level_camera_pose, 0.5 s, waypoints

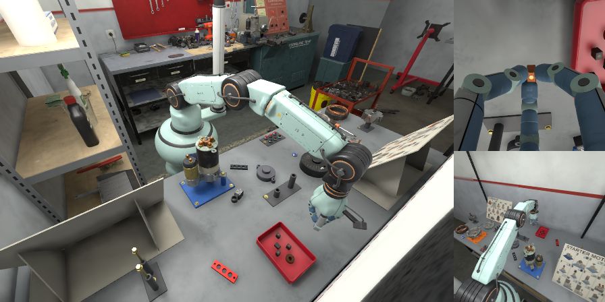R 278 575 337, 0 100 -1, -100 0 5, 7, tips 0 -10 147, 12 8 147, -9 5 146. Base. Camera 658, -1 65 76, 100 1 0
R570644334500600499400500505007t500500500i500500500m500500500 B500500500

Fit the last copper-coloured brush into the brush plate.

R553623345500600500400500502000t501508496i490491494m506497497
